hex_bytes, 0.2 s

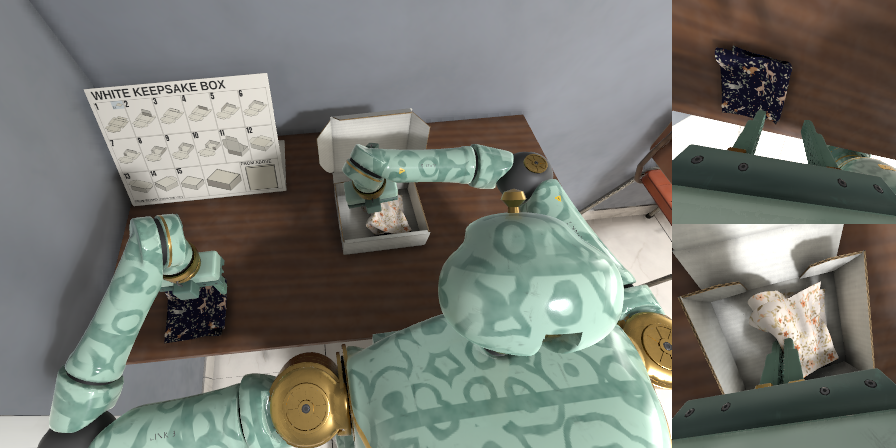R 77 699 450, 15 97 19, 98 -17 9, 3. L -272 639 220, 0 100 0, 99 0 12, 50. Base. Camera 764, -2 87 50, 100 2 0

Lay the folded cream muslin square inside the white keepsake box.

7F67C185A7C1806815F918008008008008008008C2800800800
